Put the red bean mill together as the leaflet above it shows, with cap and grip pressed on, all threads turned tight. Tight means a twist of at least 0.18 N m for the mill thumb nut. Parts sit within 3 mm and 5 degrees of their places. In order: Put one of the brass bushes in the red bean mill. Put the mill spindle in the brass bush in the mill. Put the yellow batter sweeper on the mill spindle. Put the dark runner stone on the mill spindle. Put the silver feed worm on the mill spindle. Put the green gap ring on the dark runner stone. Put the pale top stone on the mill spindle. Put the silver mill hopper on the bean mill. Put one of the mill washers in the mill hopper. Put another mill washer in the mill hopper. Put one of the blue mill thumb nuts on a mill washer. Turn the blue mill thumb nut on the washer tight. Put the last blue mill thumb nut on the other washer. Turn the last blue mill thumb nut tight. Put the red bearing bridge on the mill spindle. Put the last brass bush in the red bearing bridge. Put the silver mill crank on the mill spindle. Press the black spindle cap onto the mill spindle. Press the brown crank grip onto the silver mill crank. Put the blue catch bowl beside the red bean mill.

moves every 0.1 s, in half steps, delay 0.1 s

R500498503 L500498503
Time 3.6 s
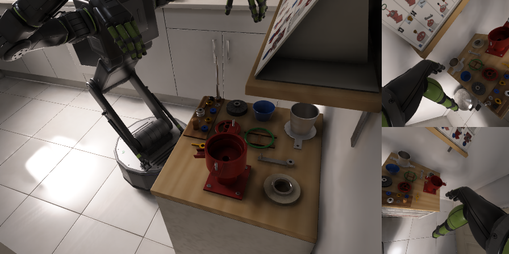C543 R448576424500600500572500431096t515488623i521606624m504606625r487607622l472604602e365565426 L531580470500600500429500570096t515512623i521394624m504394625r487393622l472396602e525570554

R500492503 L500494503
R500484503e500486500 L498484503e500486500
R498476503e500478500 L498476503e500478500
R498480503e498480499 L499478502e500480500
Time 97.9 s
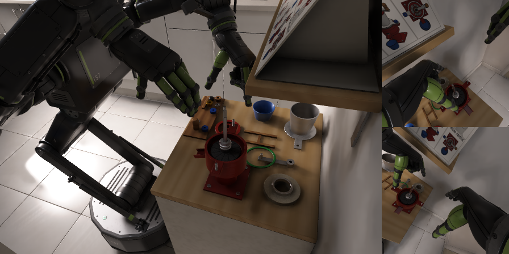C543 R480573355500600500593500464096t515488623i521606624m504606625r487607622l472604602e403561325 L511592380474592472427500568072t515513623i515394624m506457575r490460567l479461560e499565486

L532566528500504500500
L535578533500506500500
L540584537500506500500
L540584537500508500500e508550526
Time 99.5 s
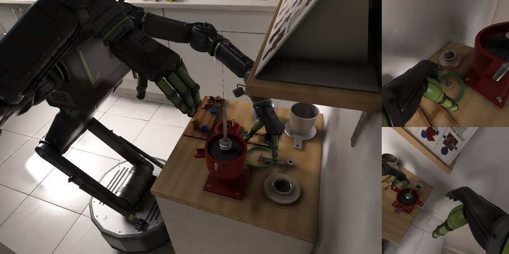C543 R480573355500600500593500464096t515488623i521606624m504606625r487607622l472604602e402561325 L538660394471593477437499578072t515513623i515394624m506457575r490460567l479461560e499605490

hold
hold
hold
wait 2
L499512502
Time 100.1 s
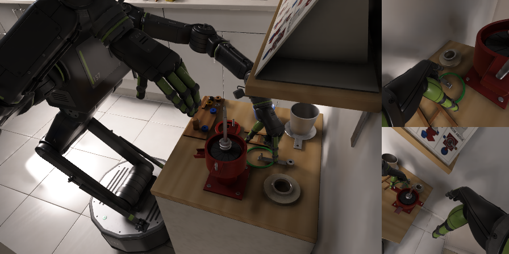C543 R480573355500600500593500464096t515488623i521606624m504606625r487607622l472604602e402561325 L538660394471593477437500578072t515513623i515394624m506457575r490460567l479461560e499606489

L500526500499502502500
L500532500
L499528502
L499516502
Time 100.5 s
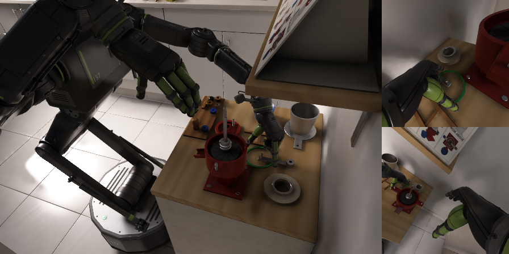C543 R480573355500600500593500464096t515488623i521606624m504606625r487607622l472604602e402561325 L539666394470592477438500578072t515513623i515394624m506457575r490460567l479461560e497609487

hold
hold
Lt500495501i500504501
hold
Lt500494501i500505501
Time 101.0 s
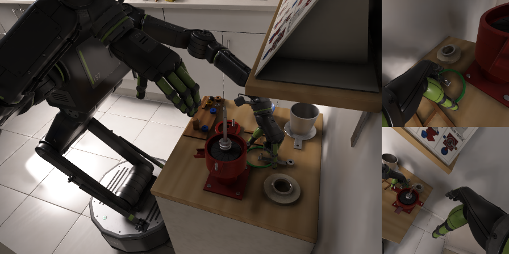C543 R480573355500600500593500464096t515488623i521606624m504606625r487607622l472604602e402561325 L539667394470592477438500578068t515510624i515397624m506457575r490460567l479461560e497610487

Li500505501m500500499
Lt500492502i500508502m500500497r500500498l500500498
Lr500500497l501500497
Lt499492502i500508502m500500497r500500497
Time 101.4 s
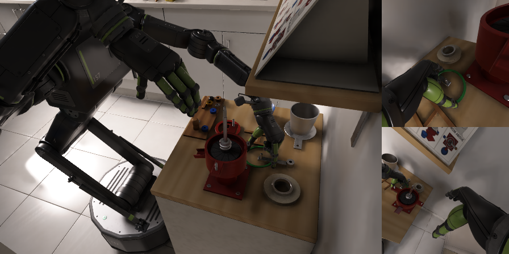C543 R480573355500600500593500464096t515488623i521606624m504606625r487607622l472604602e402561325 L539667394470592477438500578062t516506624i515401626m506456573r490460565l478461559e497610487

Li500506501m500500497r500500497l501499497
Lm500500497r500500497
Lm500500497r500500497l500500498
Li500503500m500500497r500499498l500500498
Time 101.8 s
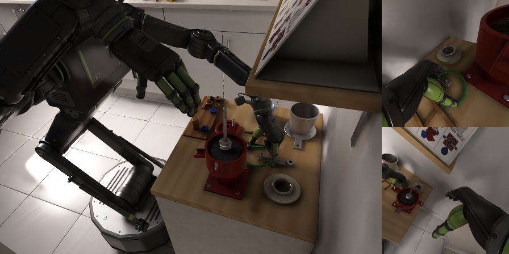C543 R480573355500600500593500464096t515488623i521606624m504606625r487607622l472604602e402561325 L539667394470592477438499578059t516505625i515405626m506456569r490460562l479460555e497610487

L496496502r500499498l500499498
L496472502e509480509
L498442503498498499500i500503501r500499499
L499410502498494499500t500498500i500502501
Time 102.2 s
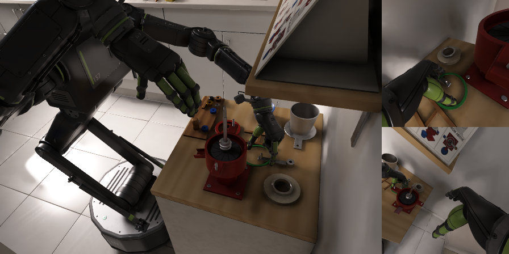C543 R480573355500600500593500464096t515488623i521606624m504606625r487607622l472604602e403561325 L539663394470592477438499578053t515500626i515407626m506456567r490459559l479459553e498608487

L496394499500494500500
L494410498500494500500t500502499i500499499m500500508r500501507l500502506
L496452499t500502498
hold
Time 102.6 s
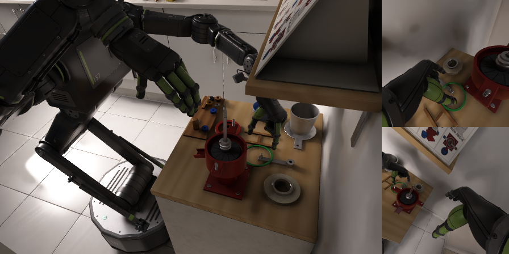C543 R480573355500600500593500464096t515488623i521606624m504606625r487607622l472604602e403561325 L538645393472593475434500575052t515500625i515408626m506457571r490460563l479461557e501598492

L499498502t500499499i500502499
Lt500495500
Lt500494500i500504500
Lt499494500i499506500
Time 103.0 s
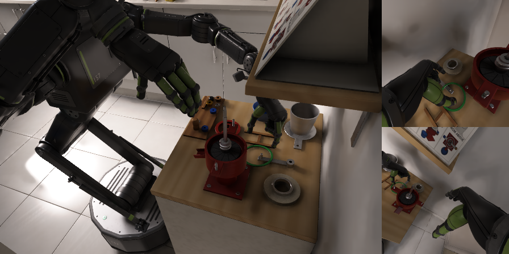C543 R480573355500600500593500464096t515488623i521606624m504606625r487607622l472604602e403561325 L538645393471593475434500575049t515497624i516410625m506456575r490460566l478461559e501597492

Lt499495500
Lt500495500i500505500
Lt500495500i500505500
Lt500496500i500505500
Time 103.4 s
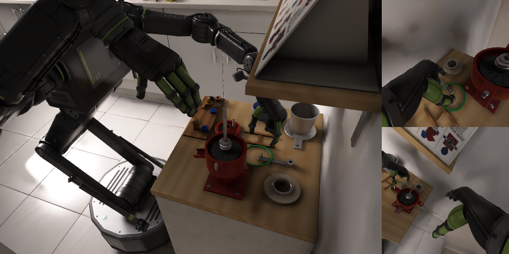C543 R480573355500600500593500464096t515488623i521606624m504606625r487607622l472604602e403561325 L538645393471593475434500575040t515491624i515416625m506456575r490460566l478461559e501597492

Lt500496500i500505500
Lt500496500i500505500
Lt500496500i500505500
Lt500496500i500505500
